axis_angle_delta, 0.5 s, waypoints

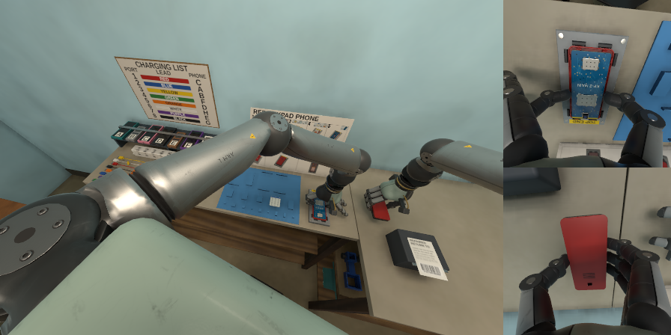R 648 -282 63, 1 0 -100, -24 97 0, 50, tips 0 -34 144, 23 33 146, 0 33 146, -23 34 146. L 563 -74 20, 0 1 -100, -25 97 1, 45, tips 0 32 129, 23 -102 130, 0 -31 131, -23 -102 130. Base. Head 27 50. Camera 131 38 687, 57 29 -77, 45 -89 0

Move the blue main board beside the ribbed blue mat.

right position: 0.0 0.0 0.0; gripper: 3.5; thumb: 0.0 3.2 -1.1; index: 0.0 -1.9 -0.4; middle: 0.0 -1.9 -0.4; ring: 0.0 -1.9 -0.4
left position: -0.1 0.0 -0.4; rotation: -0.31 -0.07 -0.95 0.6; gripper: 4.0; thumb: 0.0 -0.4 0.0; index: 0.0 -0.1 -0.1; middle: 0.0 0.3 -0.1; ring: 0.0 0.0 0.0
base: 0.0 0.0 0.0
head: -0.1 -0.1
